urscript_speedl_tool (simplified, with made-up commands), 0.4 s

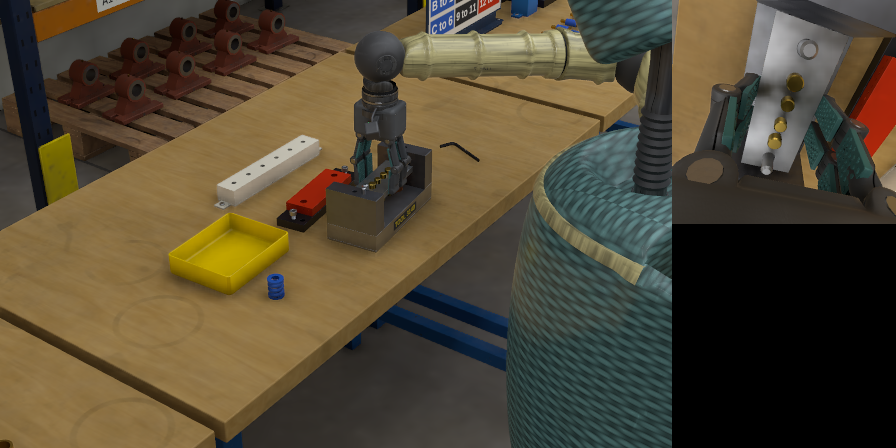R 55 963 1782, 0 100 -1, -87 0 50, 56. Base. Camera 1051, -1 51 86, 100 3 0

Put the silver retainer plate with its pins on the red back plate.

speedl(in_tool([0.002, 0.005, -0.094, 0.00, 0.00, 0.00]), a=5)
rq_move(150)
set_base([0.000, 0.000, 0.000])
